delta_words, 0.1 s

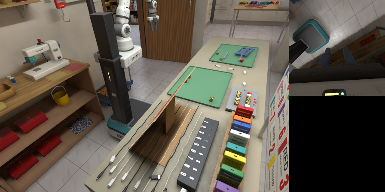R 59 441 1734, 0 100 0, 88 -1 48, 34. Base. Camera 642, -5 59 80, 100 9 0

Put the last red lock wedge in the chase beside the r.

R right 2 down 1 tipaway 0 B526500440
